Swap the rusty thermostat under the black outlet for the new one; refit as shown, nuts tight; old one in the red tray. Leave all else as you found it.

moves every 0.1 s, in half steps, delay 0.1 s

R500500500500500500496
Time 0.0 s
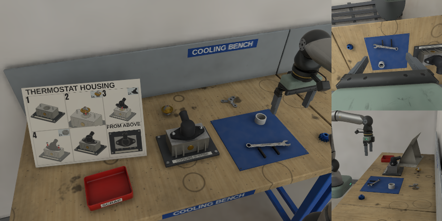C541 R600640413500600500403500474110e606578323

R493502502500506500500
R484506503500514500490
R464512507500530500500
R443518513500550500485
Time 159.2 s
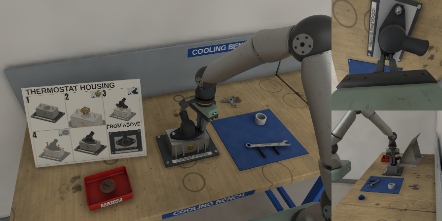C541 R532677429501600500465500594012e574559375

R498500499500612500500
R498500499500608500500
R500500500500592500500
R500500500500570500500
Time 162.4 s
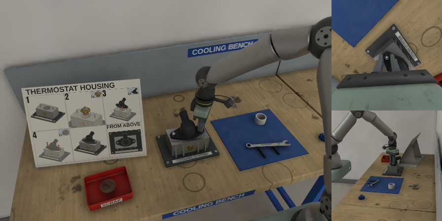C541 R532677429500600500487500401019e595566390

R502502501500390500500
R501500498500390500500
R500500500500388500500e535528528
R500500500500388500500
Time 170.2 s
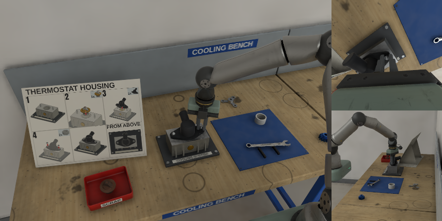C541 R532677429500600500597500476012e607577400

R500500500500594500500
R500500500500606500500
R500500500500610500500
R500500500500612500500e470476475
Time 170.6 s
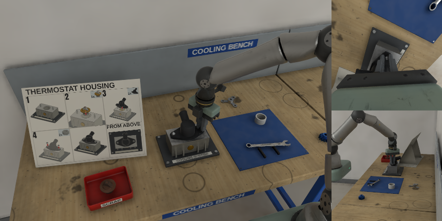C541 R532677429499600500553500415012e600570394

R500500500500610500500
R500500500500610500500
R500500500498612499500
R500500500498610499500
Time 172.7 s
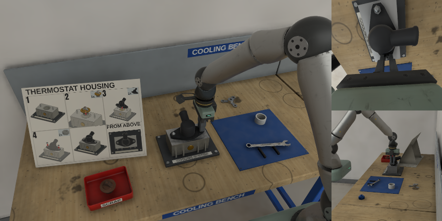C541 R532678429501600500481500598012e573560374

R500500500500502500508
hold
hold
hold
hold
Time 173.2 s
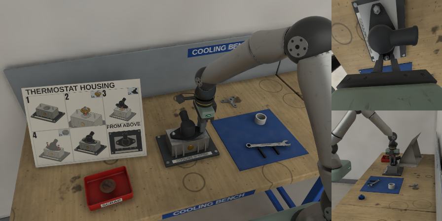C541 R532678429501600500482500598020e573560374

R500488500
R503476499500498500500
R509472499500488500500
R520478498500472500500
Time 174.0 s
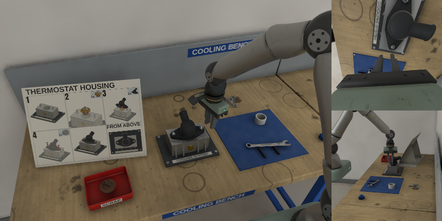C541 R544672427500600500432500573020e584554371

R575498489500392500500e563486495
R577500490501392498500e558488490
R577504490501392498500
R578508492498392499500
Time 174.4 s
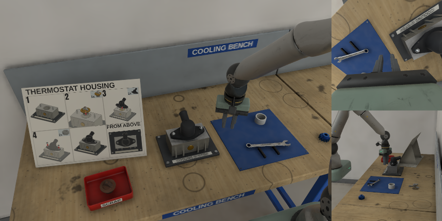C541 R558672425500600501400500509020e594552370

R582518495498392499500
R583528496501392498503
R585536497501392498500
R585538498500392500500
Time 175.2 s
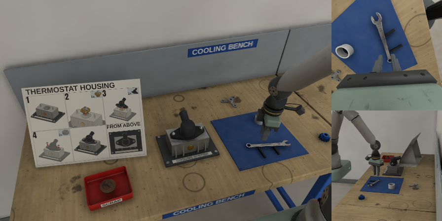C541 R594684423499600500492500400023e623556373

R513506498501482498500
hold
R500500500500500500500
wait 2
R500514500499500496500
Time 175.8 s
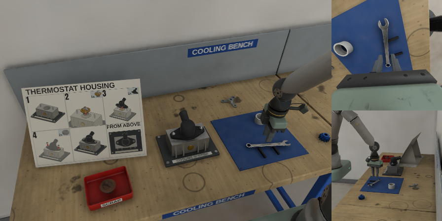C541 R596685423499600500500500400023e624556373

R502528501501500492500
R500544500501500490500
R501554498501500490500
R500544500500500494500
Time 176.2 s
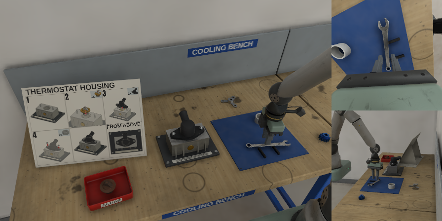C541 R596693423505600501501501400023e619560380

R500524500
R500510500
R500504500
hold
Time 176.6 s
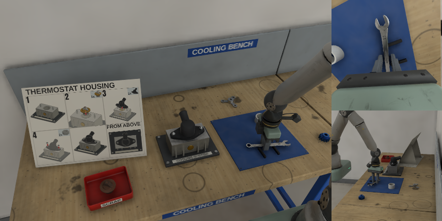C541 R596698423507600500501500400023e618562383

hold
R500500500500500500477
hold
hold
hold
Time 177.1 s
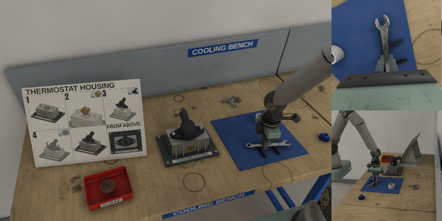C541 R596698423507600501501500400012e618562383

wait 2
R500488500
R500472500500498500500
R500450500499490504500
R498432499498482506500
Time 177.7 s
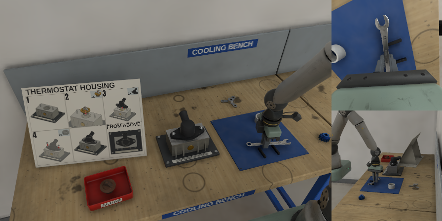C541 R596695423507600501501501400012e618560381

R494424498497476508500
R487426494497472508500
R477440488498464506500
R460458481499456504500
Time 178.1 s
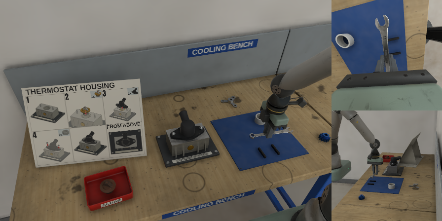C541 R594677422501600500522500402012e623552366

R440478470499444504500e501494485
R426490461499436502500e496500499
R415496457500428500500
R408500453500424500500
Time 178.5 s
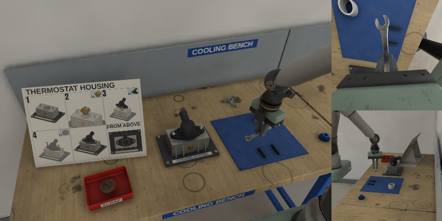C541 R583673416500600500557500418012e622551364

R406502452500422500500
R406500452499422502500
R407500450499422502500
R407500450500420500500
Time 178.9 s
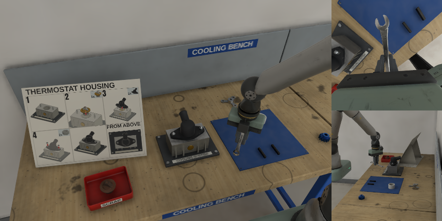C541 R559673405500600500596500471012e617554372

R404500452500422500500
R408500453500424500500
R418500460499432502500
R430502471499444502500
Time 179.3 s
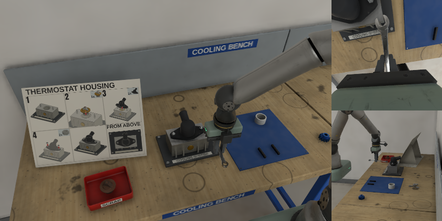C541 R541673395500600500597500524012e610558380

R442508491500460500500
R450514511500474500500
R461518529500488500500
R470518539500496500500
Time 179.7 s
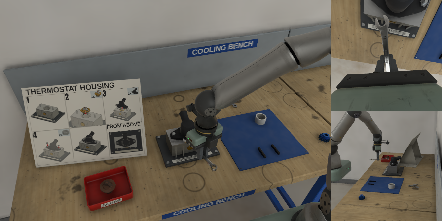C541 R526675394500600499583500555012e600567391

R477514532
R486512525
R494506513
hold
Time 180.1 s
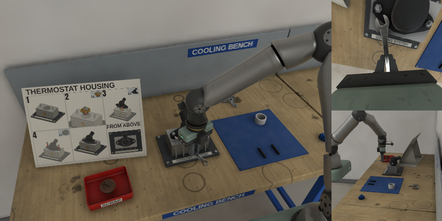C541 R522678400501600499583500556012e598571395

hold
hold
hold
R495500503
R492500506
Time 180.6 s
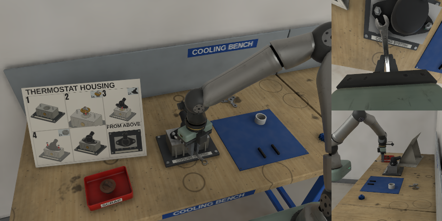C541 R522678400500600499583500556012e597571395

R491500510
R489500509
R485500514
R485500512
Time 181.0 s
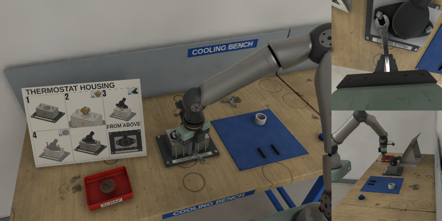C541 R520678402500600499583500556012e596572396

R494500506
hold
R499500502
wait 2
R494500498500506500500
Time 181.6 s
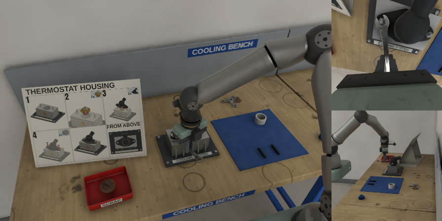C541 R518679403500600499583500556012e595573397

R489500494500514500500
R482500492502524501500e486500498
R474500489501532503500e478498495
R464500488499542502500
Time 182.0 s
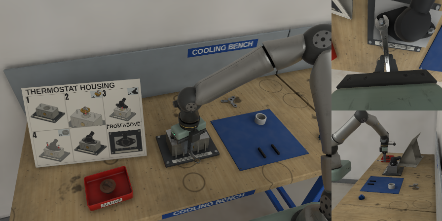C541 R516679402501600500588500547012e593573396

R458498488499550502500
R454500491501554503500
R451500496501554503500
R451500501501554503500
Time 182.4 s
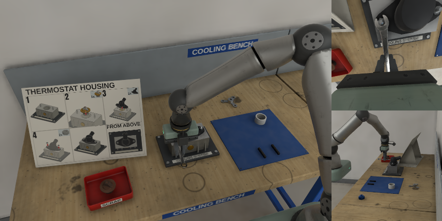C541 R508679399501600499600499508012e582572393

R449500507501554503500
R449500513501554503500
R451500515501554503500
R458500518503546503500
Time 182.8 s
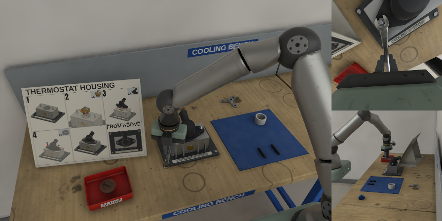C541 R500679400501600499596498473012e575573391

R467500518503534505500
R477498513503520505500
R486500510
hold
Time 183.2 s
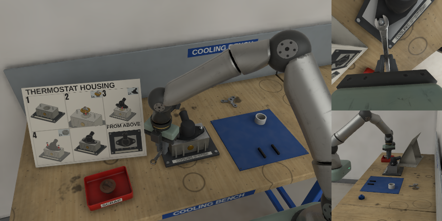C541 R494679402501600499586499449012e571574390

hold
R497500503501496503500
R504500499501492503500
R504500493501492503500
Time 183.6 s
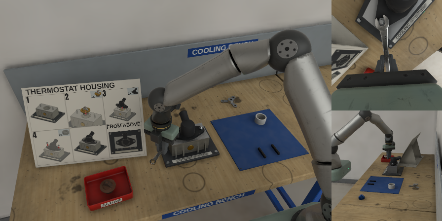C541 R494679402500600499587500450012e571574390

R502498488
R498498480
R498498474501498498500
R505498478501490498500
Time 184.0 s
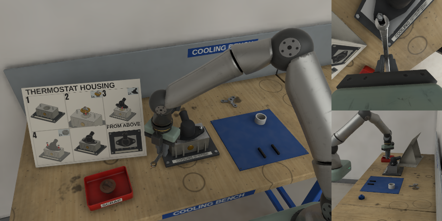C541 R494678398500600500588500453012e571572389

R518500485500480500500
R540500488500458500500e537494510
R558498490500438500500
R570498498498428499500
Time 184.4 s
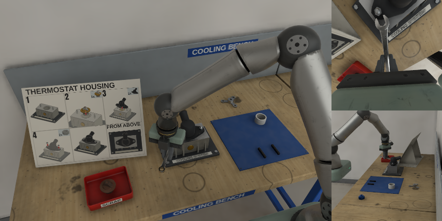C541 R502678395500600500598500482012e578570390

R574500505498422499500
R570502517500422500500
R562500523500428500500
R544500521500446500500
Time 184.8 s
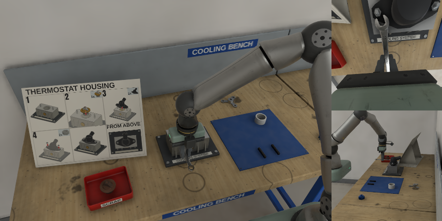C541 R518678398500600499592501539012e593570393

R526500517500466500500
R512500508501484498500
hold
hold
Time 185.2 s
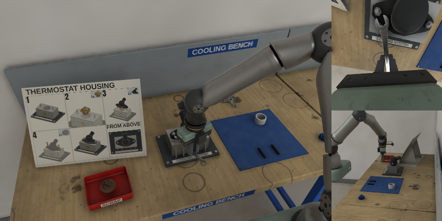C541 R521678400500600500584500554012e597571394

R495500503
R494500506
R491500508
R489500509
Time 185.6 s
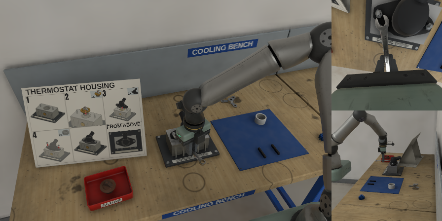C541 R520678401501600499584500554012e596571395

R485502514
R487502513
R493500508
hold
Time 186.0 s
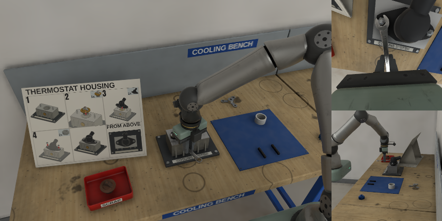C541 R518679403500600499584500554012e594573396

hold
R492500497499508502500
R484500492499518502500
R474498489502526501500
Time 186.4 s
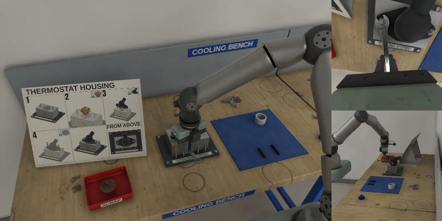C541 R517679402500600499588500548012e593573396

R465498486500534500500
R454498485499546502500e464500494
R447498489501552504500
R443498494501554504500
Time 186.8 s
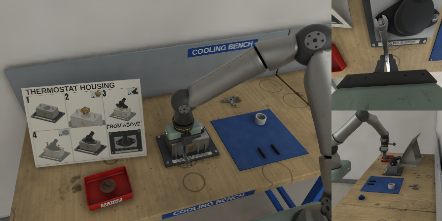C541 R510679400502600499598498519013e585572394

R439498499500556506500
R439498505502556507500
R439498512503556505500
R441496519503556505500
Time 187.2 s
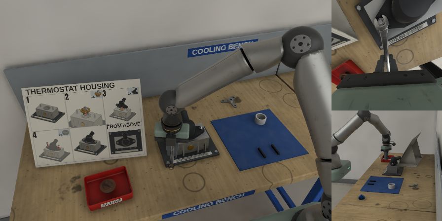C541 R501679400503600498598497478013e576573392

R444496524504554508500
R450496525504546508500
R458496524504536506500
R468496521504522506500
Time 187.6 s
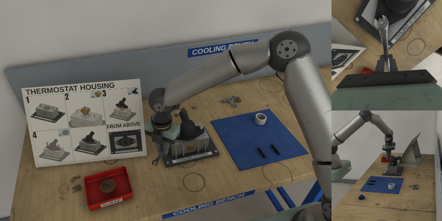C541 R494679402502600498585497448013e570575391

hold
hold
hold
R491498510504498506500
R499498504504492506500
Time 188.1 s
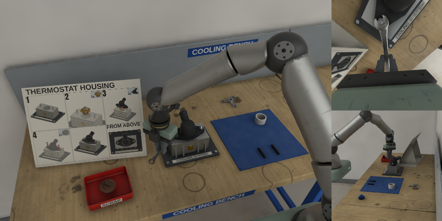C541 R494679402502600498584497446013e569575391

R503498497504490506500
R507498492503490503500
R503496484
R499498479
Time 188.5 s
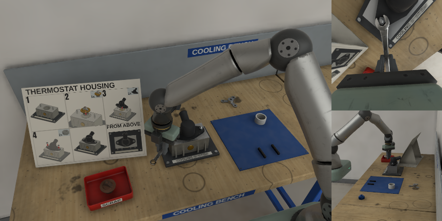C541 R494678401499600500587501451012e571572389

R502500475498494499500
R509498478500486500500
R529498482500468500500e526494504
R549500485500446500500
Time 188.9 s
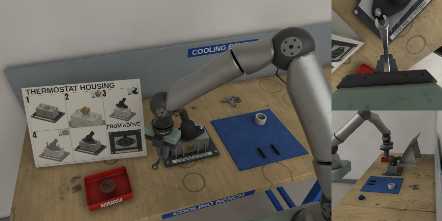C541 R497678396499600500593500463012e574571389

R570500493500428500500
R580498501500418500500
R577500515499416497500
R568500524499422497500
